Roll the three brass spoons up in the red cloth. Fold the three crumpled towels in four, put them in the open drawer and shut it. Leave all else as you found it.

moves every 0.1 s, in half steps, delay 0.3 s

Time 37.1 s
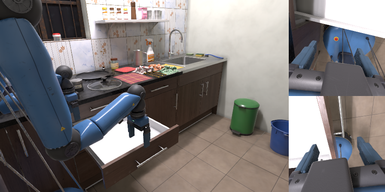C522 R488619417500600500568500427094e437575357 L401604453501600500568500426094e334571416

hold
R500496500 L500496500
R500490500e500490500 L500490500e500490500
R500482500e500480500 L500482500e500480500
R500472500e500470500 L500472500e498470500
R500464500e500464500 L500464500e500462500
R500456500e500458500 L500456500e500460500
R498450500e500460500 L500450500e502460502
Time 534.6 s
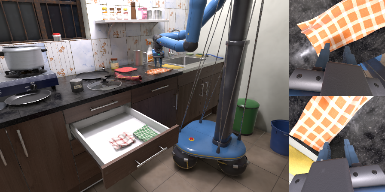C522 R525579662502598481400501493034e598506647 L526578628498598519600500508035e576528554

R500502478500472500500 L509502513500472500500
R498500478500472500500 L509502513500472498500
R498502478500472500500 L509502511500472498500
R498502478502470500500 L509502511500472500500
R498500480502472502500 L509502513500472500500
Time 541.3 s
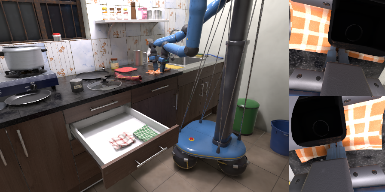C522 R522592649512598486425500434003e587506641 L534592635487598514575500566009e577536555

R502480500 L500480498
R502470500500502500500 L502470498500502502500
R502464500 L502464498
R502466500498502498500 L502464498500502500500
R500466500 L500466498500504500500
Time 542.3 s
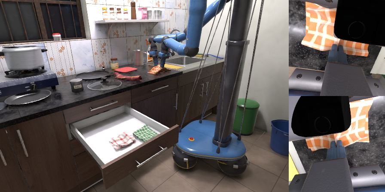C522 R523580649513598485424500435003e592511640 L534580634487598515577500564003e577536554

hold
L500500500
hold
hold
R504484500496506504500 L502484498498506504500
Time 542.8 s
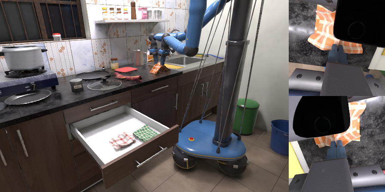C522 R523576648513598485423500436003e593512640 L535576634487598515577501564003e577536555

R508470499493512509500 L502468498495512508500
R512466501493514511500 L504464498493514511500
R512466501493514511500 L504464498493512511500
R510466499491514511500 L502464496493512511500
R508468499493514509500 L502466496493514509500
R508472505495516508500 L500472502495516508500
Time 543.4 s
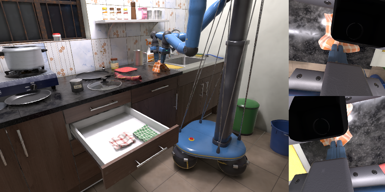C522 R524571648506598480419493442003e598516641 L535571634483598513581507558003e577536556

R509476511495518508500 L499476508495518508500
R511478513495518508500 L499478510495518508500
R509478513495516506500 L499478510497516508500
R507488509498510504500 L501486506498510504500
L500496500
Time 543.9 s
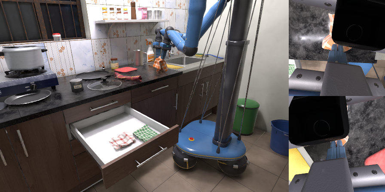C522 R527562650493596474412482455003e606521642 L535562634476597510588517545003e576535559

hold
R498500498
hold
hold
hold
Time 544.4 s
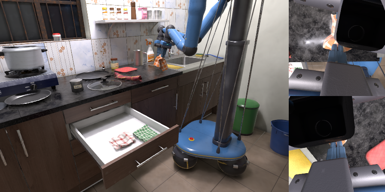C522 R528559652488596474410478463003e609523642 L535559635473596511590521537003e576535560

hold
hold
hold
hold
hold
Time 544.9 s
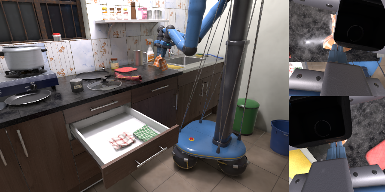C522 R528559651488596474410478463003e609523642 L535559635473596510590521538003e576535560

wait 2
R500490500e500492500 L500490500e500492500
R500476500e500478500 L500476500e500478500
R500462500e500464500 L500462500e500464500
R502452500e498458502 L502452500e500458502
R502446500e498456502 L502446500e498458504
R500454500e498458502 L500454500e500460502
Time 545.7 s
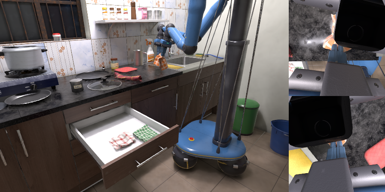C522 R528554652488596474410478463003e609518642 L535554635473596510590521538003e576531560

R500460500e498460500 L500460500e500460500
R500462500e500460500 L500462500e500460500
R500460500e500460500 L500460500e500460500
R500460498e500460500 L500460500e500460500
R500466498e502460500 L500466500e502460496
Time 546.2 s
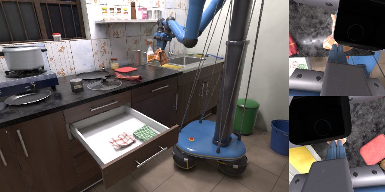C522 R528541652488596474410478463003e608507642 L535541635473596510590521538003e576519561

R502482500e504470500 L500480500e501470494
hold
R500500500
L500500500
hold
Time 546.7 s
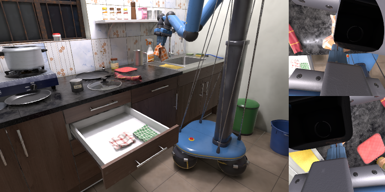C522 R528535651488596474410478463003e609498642 L535534635473596511590521538003e576511560

hold
hold
hold
hold
hold
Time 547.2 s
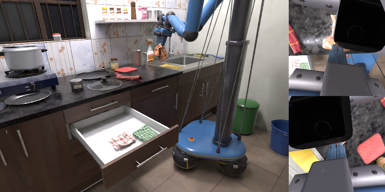C522 R528535652488596474410478463003e609498642 L535535635473596510590521538003e576511560

R501504510494512501500 L493500509496512500500
R504508520488524499500 L488502519492524503500
R504512526488528499500 L486502523492528503500
R504512526488526501500 L486502523492528501500
R504510524488526501500 L484500523492528501500
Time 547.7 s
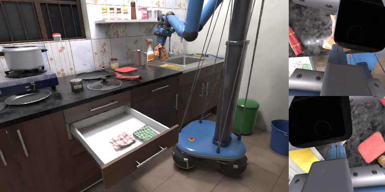C522 R528536654485594471407477472003e610499644 L533535637473596510593523529003e575510562

R504510524490528499500 L486500521492528501500
R504510524490528499500 L486502519492528501500
R504510522488526501500 L486502519492528501500
R502514518486522501500 L488502521490524501500
R501518514484520501500 L490506521488520501500
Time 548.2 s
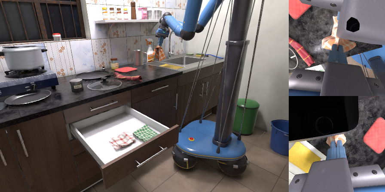C522 R529539660478591466403475497003e613500646 L530536643475596509597525503003e572509568

R499518512482518502500 L490506521486520501500
R499518510482518502500 L490506521486520501500
R499516510482520502500 L490506521486518501500
R499518508482518502500 L490506519486518501500
R499518510482518502500 L490506519486518499500
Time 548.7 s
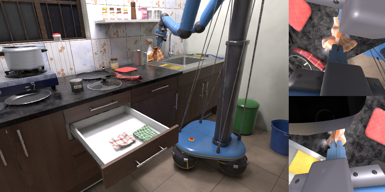C522 R530543664469585457405476520003e616501649 L526537649476597504595524479003e569507575

R501516512482518502500 L490506519486520499500
R501518512482520502500 L490506519486520501500
R499518512482520504500 L490506521486518501500
R499518512482518502500 L490504521486518501500
R501516510484516501500 L492504519486518501500
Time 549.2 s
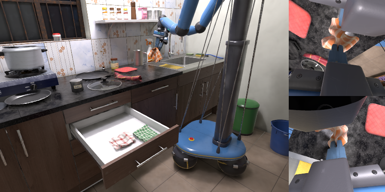C522 R529549668459575449412481543003e619501651 L523540655475597493588520457003e566502586

R501510506490510501500 L493502511492512501500
hold
hold
hold
hold
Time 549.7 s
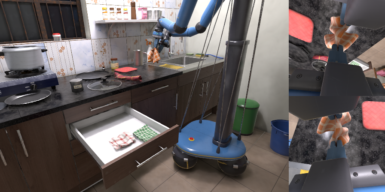C522 R529552670452568445418485555003e620501653 L521541659474596487582515445003e564499592

hold
hold
hold
hold
hold
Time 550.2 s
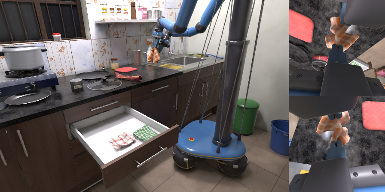C522 R529552670452569446418485555003e620501653 L521541658474596488582516445003e564499592

hold
R500502500500500500540
R498502498498500502540
R498502498498500502540
R500504498498500500540
R500504498498500500540
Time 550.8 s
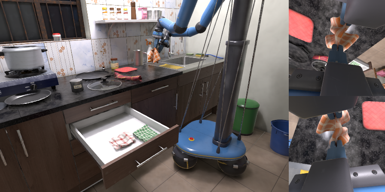C522 R529553670451568445418485555003e620501653 L521541658474596488582516445003e564499592

R500502498498500502540
R498502498498500502531 L502500500
R498502498498500502500
R500500498
hold
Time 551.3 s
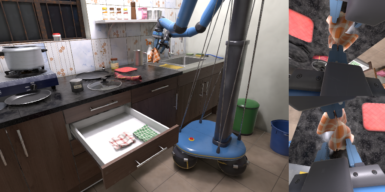C522 R529554669450566444418485555043e620501653 L521541658474596488582516445003e564499592

R500500500
hold
hold
hold
hold
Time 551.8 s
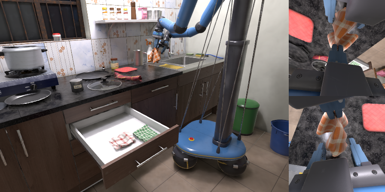C522 R528554669450566443418485555058e620501654 L521541659474596488582516445003e564499592

hold
hold
hold
hold
hold
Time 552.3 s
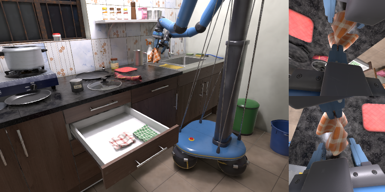C522 R528554669450566443418485555058e620501654 L521541659474596488582516445003e564499592

hold
hold
hold
hold
hold
hold
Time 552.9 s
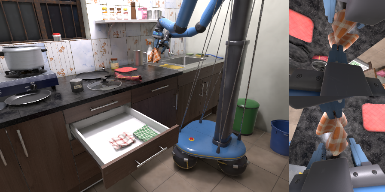C522 R528554669450566443418485555058e620501654 L521541659474596488582516445003e564499592

hold
hold
hold
R500500500500500500517
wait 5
R500500498
R499506494498498502500
R499510490496498502500
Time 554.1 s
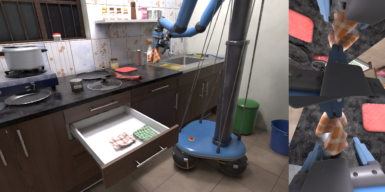C522 R528554669450566443418485555075e620501654 L521541659474596488582516445003e564499592

R497512490496500502500
R497512490496500502500
R499512490494498503500
R499510492
R497510492496500502500
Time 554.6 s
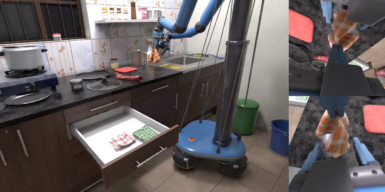C522 R528556667449563441418485555075e619501654 L521541659474596488582516445003e564499592

R497510492496500502500
hold
hold
hold
R504496502500500500486
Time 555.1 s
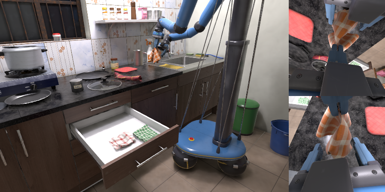C522 R527559665449560439418485555075e618500655 L521541659474596488582516445003e564499592

R506494503500500500473
R506496503
R506496503
hold
R502498500
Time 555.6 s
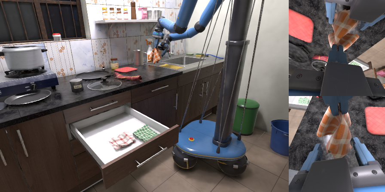C522 R528559666449560439418485555075e618500654 L521541659474596488582516445003e564499592

R502500500500500500490
R500500500500500500490
R500500500500500500497
hold
hold
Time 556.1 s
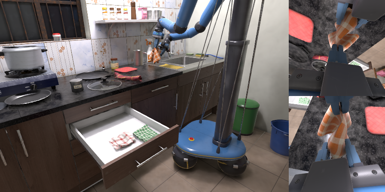C522 R529558666449560439418485555038e619500654 L521541659474596488582516445003e564499592

hold
hold
hold
hold
hold
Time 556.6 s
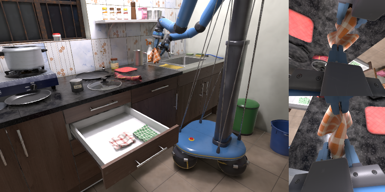C522 R529558666449560439418485555036e619500654 L521541659474596488582516445003e564499592

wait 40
R500498500500500500490
R500498500500500500490
R500500500500500500490
hold
R500498498500500500497
hold
R502500500
hold
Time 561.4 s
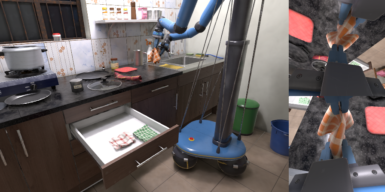C522 R529558666449560439418485555026e619500654 L521541659474596488582516445003e564499592

hold
hold
hold
hold
hold
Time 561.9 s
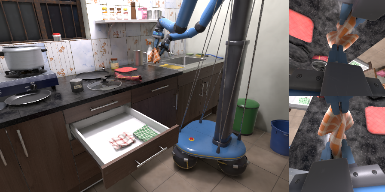C522 R529558666449560439418485555023e619500654 L521541659474596488582516445003e564499592

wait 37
R500500498500500500490
hold
hold
R500498500
hold
R500500500500500500497
hold
hold
R500498500500500500494
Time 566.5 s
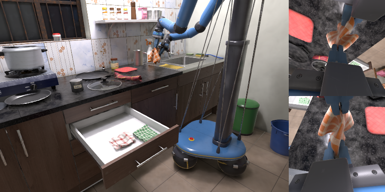C522 R529558666449560439418485555011e619500654 L521541659474596488582516445003e564499592

R500498500500500500494
hold
hold
hold
hold
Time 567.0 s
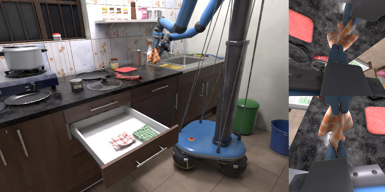C522 R529558666449560439418486555007e619500654 L521541659474596488582516445003e564499592

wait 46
R509496507510502497500 L504500502506502497500
R515490513519504492500 L510502503512502495500
R515488515521504490500 L512502503512502495500
R515488515521504490500 L512500503514502495500
R515490515521504490500 L512502503514502495500
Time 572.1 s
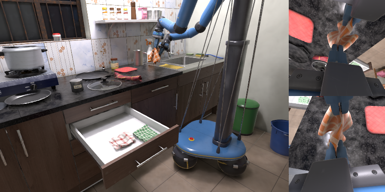C522 R529558667449562441418485555007e620501653 L521541659474596490582516445003e564499591

R515490515521504490500 L512502503514502495500
R514488517521504490500 L512502503514502495500
R516488517521504490500 L510502505514504495500
R515486513521504490500 L512502505513504493500
R517484511523506488500 L514502505513502493500
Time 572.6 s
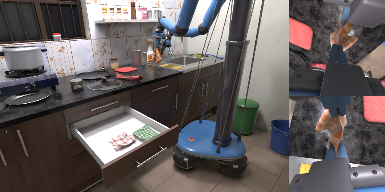C522 R534555671454578457418481555007e625504648 L525541660479598502582519446003e565502586

R517482511523506488500 L514502505514502495500
R517482511521506490500 L514500505514504497500
R519482512521506490500 L515500507514504495500
R517480513523504490500 L517502507514504495500
R517480511523504488500 L514500505514504495500
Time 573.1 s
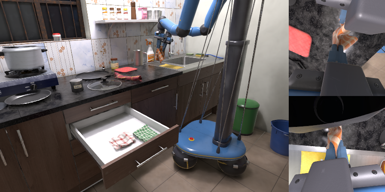C522 R538551675461589478419478554007e628506644 L528542661485598515582521446003e567505580

R517482511519506488500 L514502503514502495500
R511490507511504493500 L508500503
hold
R500500500 L500500502500502500500
hold
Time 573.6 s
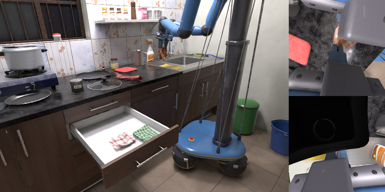C522 R543545678470595498419475554007e629507641 L533542663490595529581524446003e569507575

hold
hold
L500498498
hold
hold
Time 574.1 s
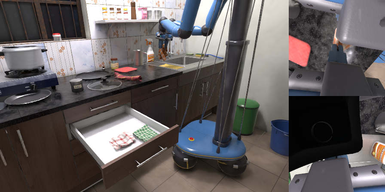C522 R544545679471596500419475554007e629507641 L533543663491595529580524446003e569507575

hold
hold
hold
hold
hold
hold
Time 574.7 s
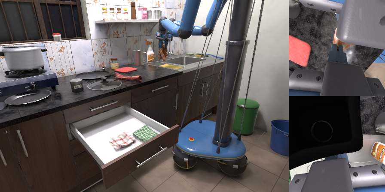C522 R544545679471596500419475554007e629507641 L533542663491595529581524446003e569507575

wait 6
B500501504
B500504513
B500509524
L498500496 B500513536
B499516547
B499519557
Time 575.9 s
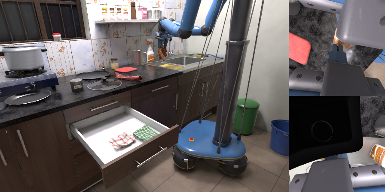C522 R540545676471596499418475552007e627507640 L530542660490595529582524448003e568507573

B499522564
B499524570
B498525574
B498525575
B498525573
